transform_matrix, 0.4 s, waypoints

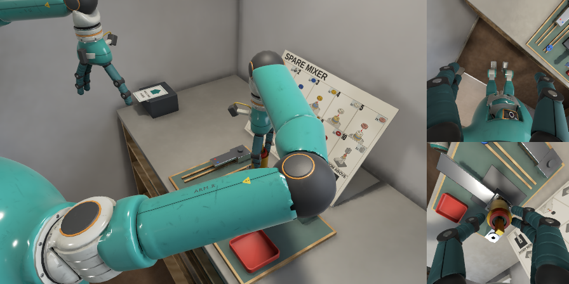R 507 -355 166, 0 0 -100, 99 13 0, 44, tips 0 -31 145, 12 31 146, -12 30 147. L 436 49 282, 0 0 -100, 0 -100 0, 126, tips 0 75 145, 12 -74 147, -12 -74 147. Base. Camera -107 -548 714, 69 37 -62, 45 -89 -3
right matrix: -0.132 0.991 0.002 0.507 0.991 0.132 -0.003 -0.355 -0.004 0.002 -1.000 0.166; gripper: 0.044; thumb: 0.000 -0.031 0.145; index: 0.012 0.031 0.146; middle: -0.012 0.030 0.147
left matrix: 1.000 0.001 0.000 0.436 0.001 -1.000 -0.001 0.049 0.000 0.001 -1.000 0.282; gripper: 0.126; thumb: 0.000 0.075 0.145; index: 0.012 -0.074 0.147; middle: -0.012 -0.074 0.147
base: 0.000 0.000 0.000

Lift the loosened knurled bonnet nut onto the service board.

right matrix: 0.705 0.709 -0.001 0.508 0.709 -0.705 -0.002 -0.354 -0.002 0.000 -1.000 0.166; gripper: 0.045; thumb: 0.000 -0.031 0.146; middle: -0.012 0.031 0.147
left matrix: 1.000 0.001 0.000 0.436 0.001 -1.000 -0.001 0.049 0.000 0.001 -1.000 0.281
